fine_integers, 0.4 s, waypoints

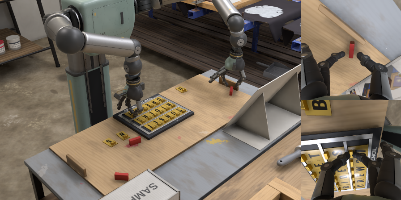R 400 -106 51, -5 0 -100, -100 1 5, 2, tips 0 -10 144, 23 79 145, 0 10 146, -23 78 145. L 555 386 64, -5 -2 -100, 84 55 -5, 29, tips 0 24 145, 23 -101 130, 0 -22 146, -23 -102 129. Base. Camera 1558 -1018 987, -65 57 -51, 67 74 -3
40041,-10599,5115,21835,-22076,-487,245,0,-972,14417,2303,7875,14482,0,1043,14582,-2303,7799,14495,55466,38633,6395,-14816,-27327,668,2922,0,2443,14465,2303,-10128,13044,0,-2249,14635,-2303,-10212,12904,0,0,0

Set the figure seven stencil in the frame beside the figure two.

40023,-10589,5054,21827,-22080,-496,611,0,-1100,14426,2303,7952,14471,0,1266,14556,-2303,7808,14488,55457,38630,6406,-14818,-27329,668,2932,0,2457,14461,2303,-10290,12917,0,-2260,14629,-2303,-10192,12922,-10,-3,-2
